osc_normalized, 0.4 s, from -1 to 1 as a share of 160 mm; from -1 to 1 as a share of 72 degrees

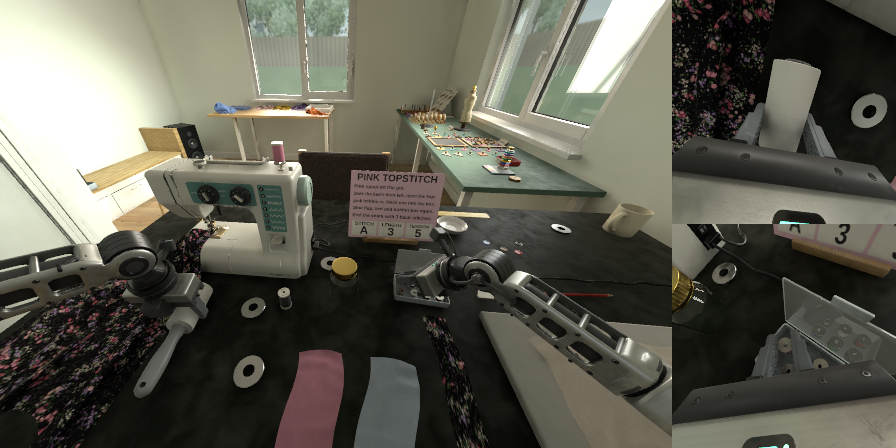R 542 -130 40, 52 48 -71, 68 -73 0, 19. L 393 365 34, 17 3 -98, 13 -99 0, 51. Base. Head 6 34. Camera 128 9 478, 82 8 -57, 10 -99 0

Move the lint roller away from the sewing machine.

[-0.038, -0.038, 0.166, 0.000, 0.000, 0.000, 0.74, -0.260, -0.320, 0.045, 0.000, 0.000, 0.000, 0.15, 0.000, 0.000, 0.000, 0.000, 0.000]
